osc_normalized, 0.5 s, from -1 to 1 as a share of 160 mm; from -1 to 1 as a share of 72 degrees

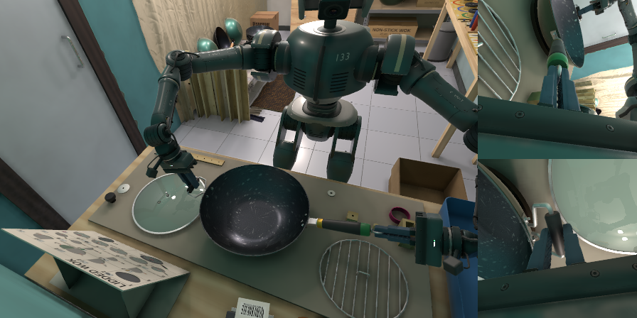R 530 -313 107, 1 33 -94, 0 -94 -33, 17. L 532 249 138, -2 -96 -28, -59 -22 78, 4. Base. Camera 954 110 748, -63 -35 -69, -39 91 -10

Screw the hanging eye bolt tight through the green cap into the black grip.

[0.000, 0.000, 0.000, 0.000, 0.000, 0.000, 0.77, 0.002, 0.001, 0.001, -0.006, -0.761, -0.220, 1.00, 0.000, 0.000, 0.000]
